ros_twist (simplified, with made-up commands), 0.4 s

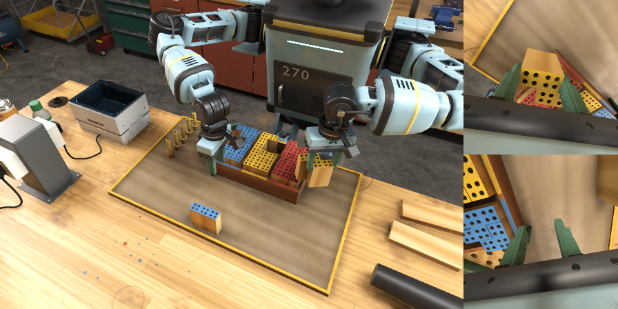R 492 -147 131, -1 0 -100, 100 0 -1, 41. L 417 137 187, 0 -1 -100, 50 -87 1, 54. Base. Camera 1028 187 800, -63 -33 -71, -45 89 -2

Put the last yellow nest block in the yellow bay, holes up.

right_twist: {linear: {x: 0.224, y: 0.061, z: -0.006}, angular: {x: 0.00, y: -0.01, z: 0.02}}
right_gripper: {position: 0.041}
left_twist: {linear: {x: -0.153, y: -0.187, z: -0.001}, angular: {x: 0.02, y: 0.02, z: 1.26}}
left_gripper: {position: 0.043}
cmd_vel: {linear: {x: 0.000, y: 0.000}, angular: {z: 0.000}}
